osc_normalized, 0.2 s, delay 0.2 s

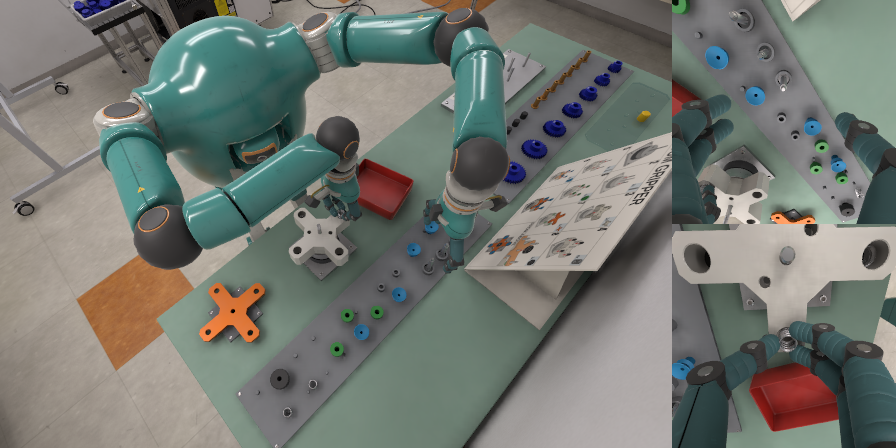R 402 56 103, -1 0 -100, -99 -15 1, 7, tips 0 -12 145, 12 13 146, -12 12 147. L 599 155 154, 0 0 -100, 88 -47 0, 89, tips 0 54 145, 12 -52 147, -12 -53 146. Base. Camera 745 -158 756, -43 25 -87, 57 82 -5

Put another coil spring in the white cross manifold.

[0.000, 0.000, 0.002, 0.000, 0.000, 0.000, 0.83, 0.000, -0.030, 0.004, 0.000, 0.029, 0.004, 0.000, 0.029, 0.004, -0.017, -0.013, -0.146, 0.086, 0.027, -0.052, -0.01, 0.000, -0.013, 0.000, 0.000, 0.034, 0.000, 0.000, 0.031, 0.000, 0.000, 0.000, 0.000]
